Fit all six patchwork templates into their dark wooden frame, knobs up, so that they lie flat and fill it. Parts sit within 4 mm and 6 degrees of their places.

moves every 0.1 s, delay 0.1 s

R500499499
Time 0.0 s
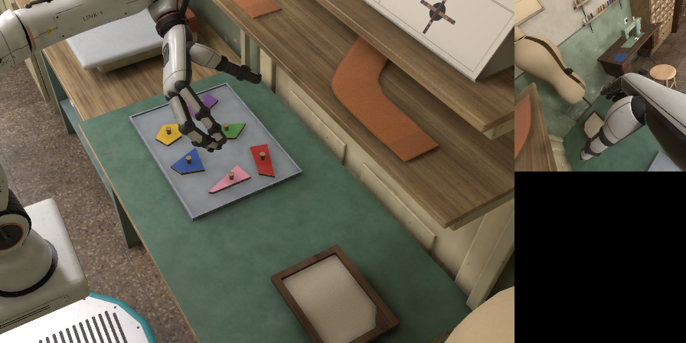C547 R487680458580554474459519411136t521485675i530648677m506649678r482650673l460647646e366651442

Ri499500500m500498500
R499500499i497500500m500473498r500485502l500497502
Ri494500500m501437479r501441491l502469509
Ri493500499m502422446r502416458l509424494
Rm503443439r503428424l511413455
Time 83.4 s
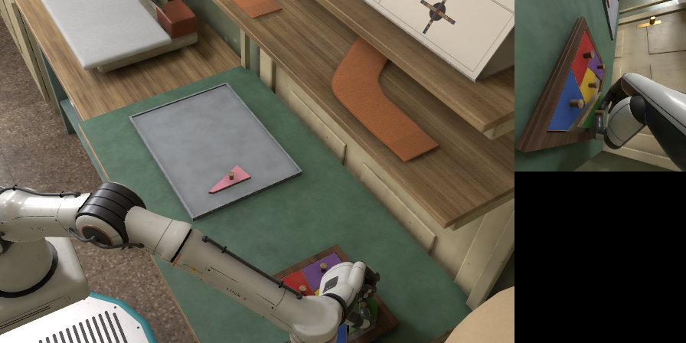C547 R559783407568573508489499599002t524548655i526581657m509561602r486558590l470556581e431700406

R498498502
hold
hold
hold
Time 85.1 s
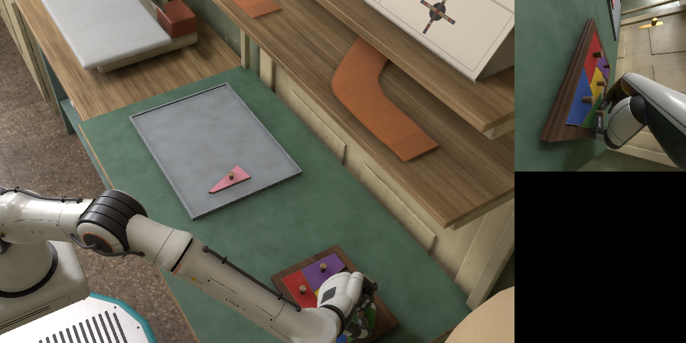C547 R557787404568573509488499599001t524548655i526581657m509561602r486558590l470556581e432702404

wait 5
Ri500499500
Rt500500499i500499500
Rt500499500i500501500
R499499500t500498500i500502500
Rt500497500i500503499
Rt500496500i499503500
Rt500492500i498511499m500500502r500500501l500500501
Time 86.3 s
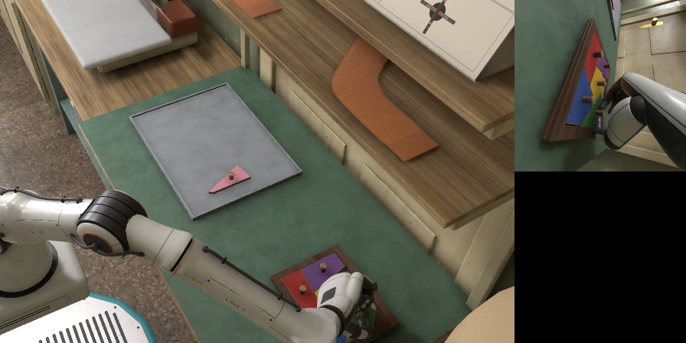C547 R557788404568573508488499599004t524547655i526583657m509561602r486558590l470556581e432702404

Rt500492501i499510500m500500503r500499502l500499502
Rt500495500i499507500r500500503
Rt500497501i500501500m500500502r500500502l500499502
Rr500500502
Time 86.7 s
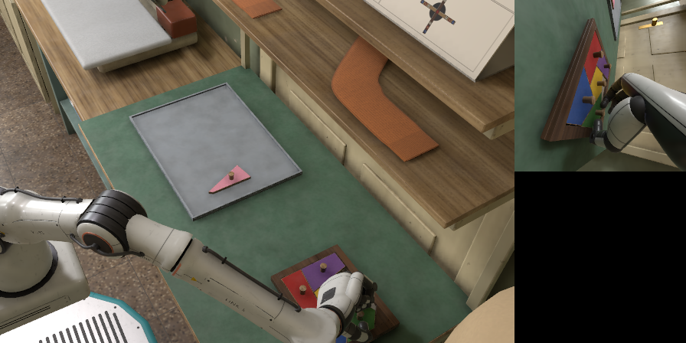C547 R557788404568573508488499599017t524539655i524593656m509561604r486557592l470556583e432702404

Rt501500500
Rt500501499
R499499500
Rt500501500
R499493501t500501500
R498484502500501499500t500502500
R494476507500503499500
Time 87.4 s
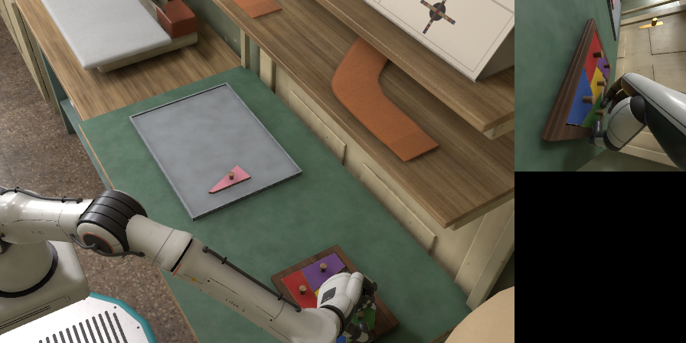C547 R557787404568573509488499599017t524539654i524593656m509561605r486557594l469555584e432702404

R489473514500505499500
R484474522500507499500
R479482529500510499500
R475490535499512498500
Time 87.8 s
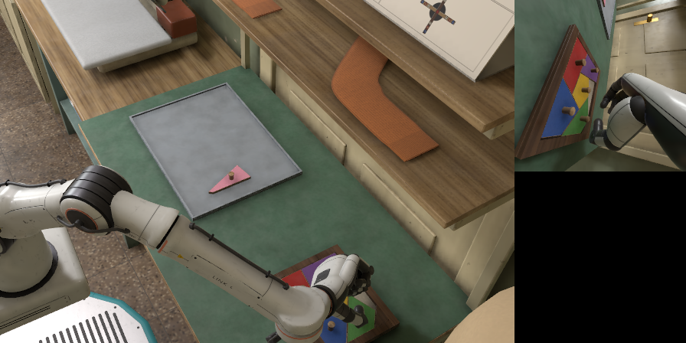C547 R554776409570571504496499600015t524540654i524593656m509561605r486557594l469555584e425688409

R472495540499513498500
R469497542500514499500
R468499544500515499500
R468499544499515499500
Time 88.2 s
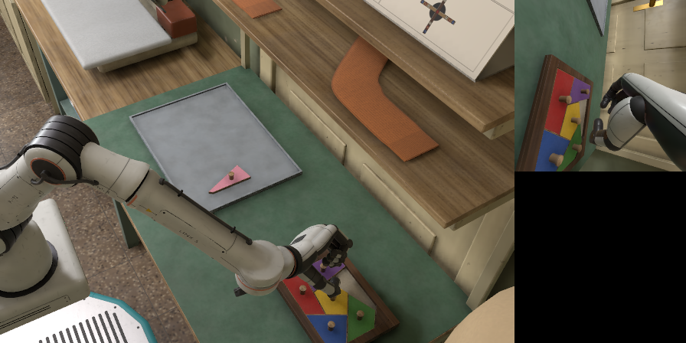C547 R543774425571569489516499599015t524540654i524593656m509561605r486557594l469555584e411670421

R470499541499514499500
R472499538500513499500
R477500531500511500500
R482500524500508500500
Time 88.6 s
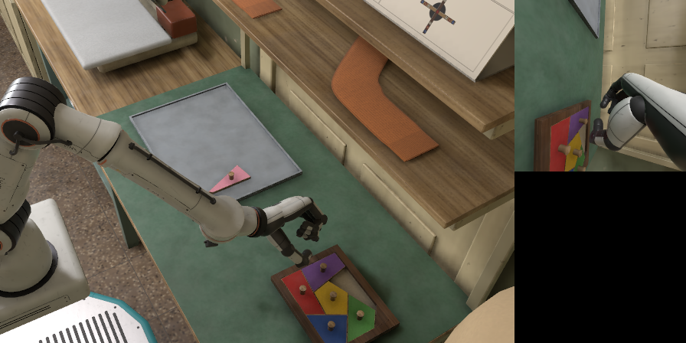C547 R530774442568568473538499593015t524540654i524593656m509561605r486557594l469555584e398660432

R485500521500507500500
R486499520500507500500
R486499521500506500500
R486499519500506500500
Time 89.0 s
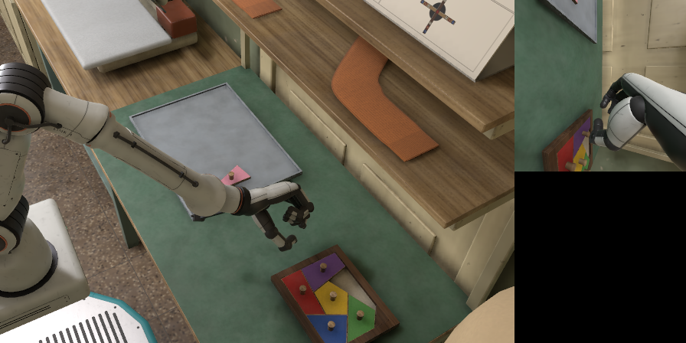C547 R523774451564568464549499587015t524540654i524593656m509561605r486557594l469555584e392657437

R487499517500506500500
R488498517500506500500
R488499517500506500500
R487500517500506500500
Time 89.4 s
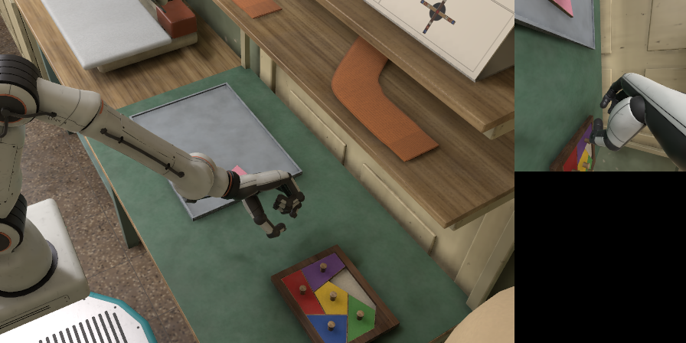C547 R517774459560568459557499582015t524540654i524593656m509561605r486557594l469555584e389656441

R487499518500506500500
R487499519500507500500
R486499518500507501500
R486499518500507501500
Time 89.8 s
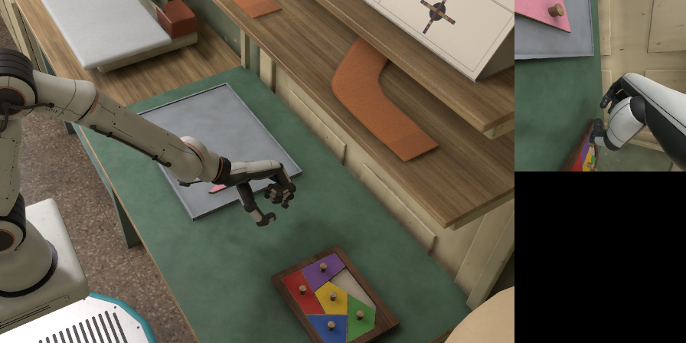C547 R512774466556568453565499576015t524540654i524593656m509561605r486557594l469555584e386655445

R485499521500508500500
R482500527501510501500
R479500530501511501500
R476499535501512501500
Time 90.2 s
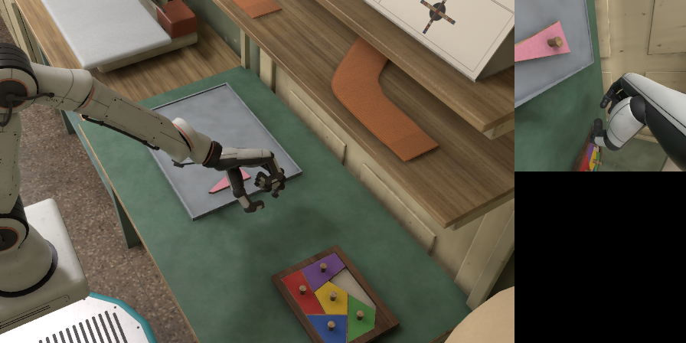C547 R505774476549569447574499568015t524540654i524593656m509561605r486557594l469555584e384655449

R473499539501514501500
R470500542501516502500
R469501543502516502500
R472505539502514501500
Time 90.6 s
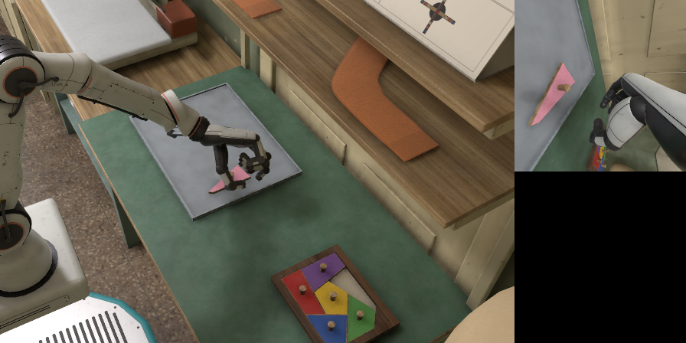C547 R493774492536571440586499551015t524540654i524593656m509561605r486557594l469555584e384657458

R477509533501513501500
R485512522501509501500
R492514511501505501500
R497510503
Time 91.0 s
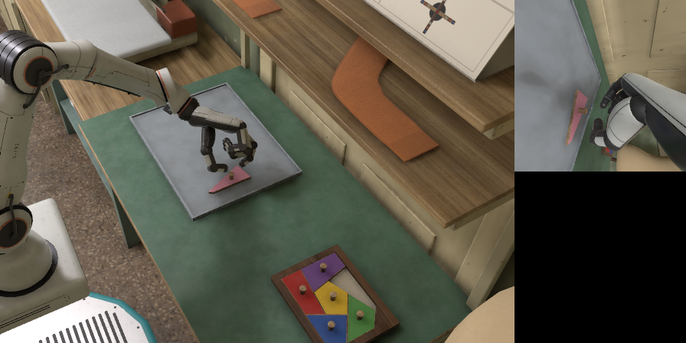C547 R482778506524573436594499535015t524540654i524593656m509561605r486557594l469555584e385662470

hold
hold
hold
hold
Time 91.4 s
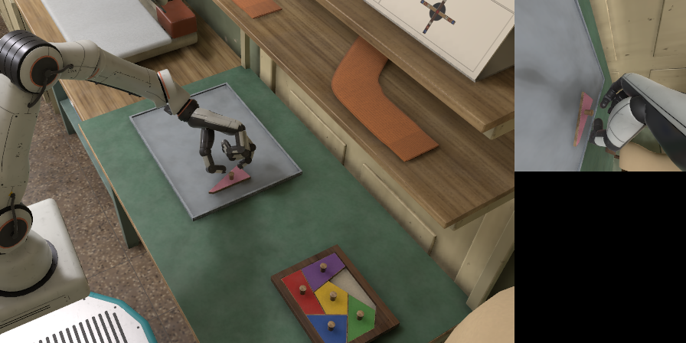C547 R481780507523573436594500533015t524540654i524593656m509561605r486557594l469555584e386664472

hold
R501499498
hold
hold
hold
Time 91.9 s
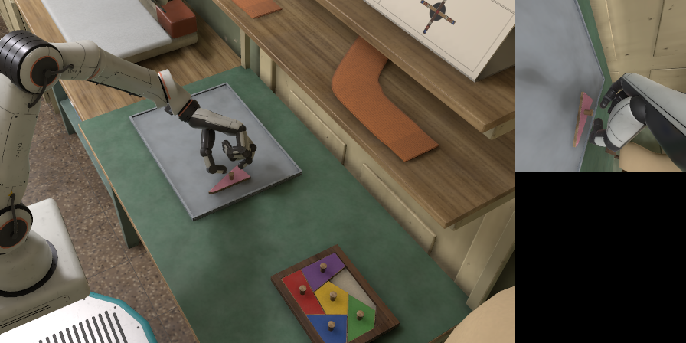C547 R481780507523573436594500533015t524540654i524593656m509561605r486557594l469555584e386664472

R499508499
R499516499
R499518499
R499513500
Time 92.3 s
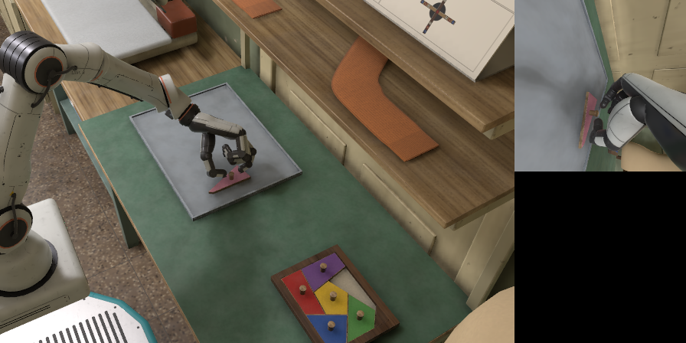C547 R481785507523573436594500533015t524540654i524593656m509561605r486557594l469555584e388665473

R499507499
R500502499
hold
Rt500502500i500498500
Rt500504500i500495500
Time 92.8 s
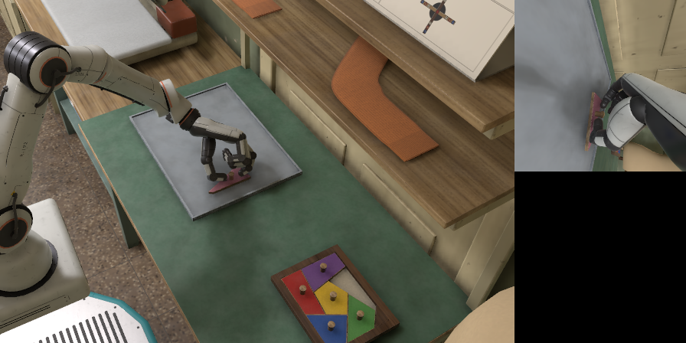C547 R481788507523573436594500533015t524540654i524593656m509561605r486557594l469555584e389667475

hold
Rt500503500i500495500
Rt500502500i500495500
Rt500502500i500495500
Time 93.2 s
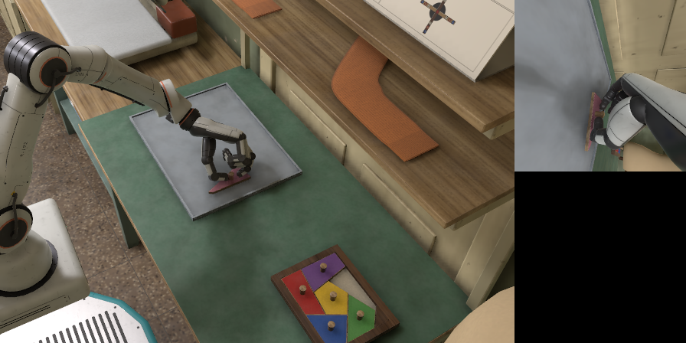C547 R481788507523573436594500533009t524544654i525588657m509561605r486557594l469555584e389667475

Rt500503500i500495500
Rt500503500i500495500
Rt500504500i500495500
Rt500504500i500495500
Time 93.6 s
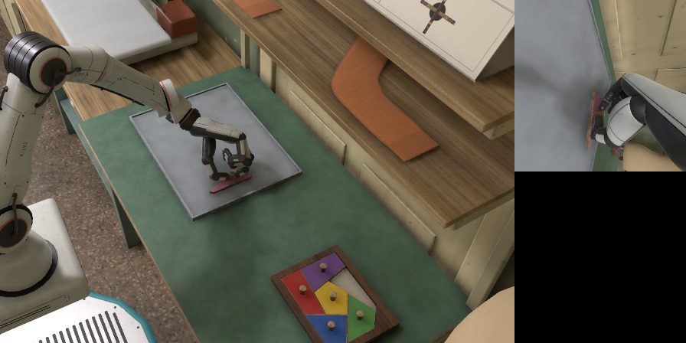C547 R481788507523573436594500533003t524547655i526582657m509561605r486557594l469555584e389667475

Rt501500500i500499499
Rm500501498r500500498l501501499
Rr500500497l501501498
Rt500502499i500498499m500500497
Rl500500498
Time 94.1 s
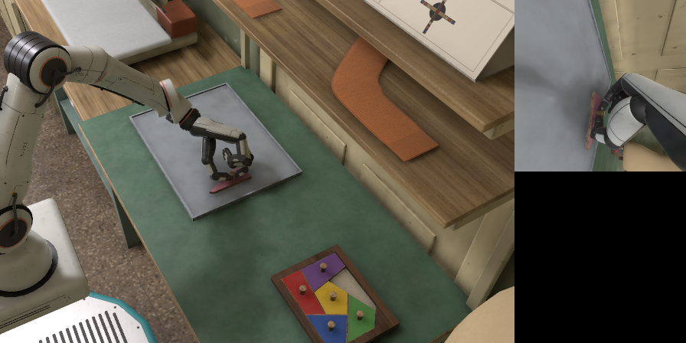C547 R481788507523573436594500533003t525547655i526581657m509562603r486557591l470556583e389667475

Rr499500499
hold
R499497499
R500490498
R502481497499499500500
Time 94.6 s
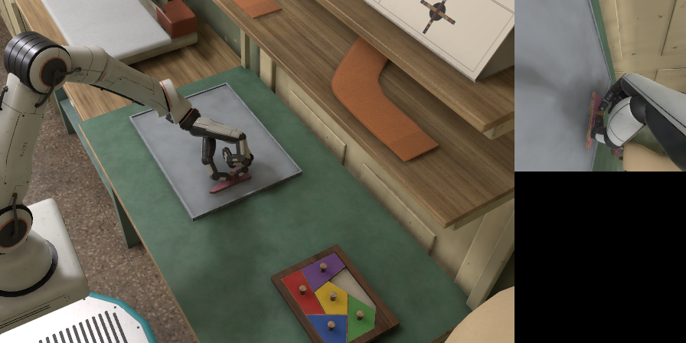C547 R481788507523573436594500533002t525548655i526581657m509562602r486557590l470556582e389666475

R506474492499496500500
R511472486499493499500
R518476476499489499500
R524484469499485499500
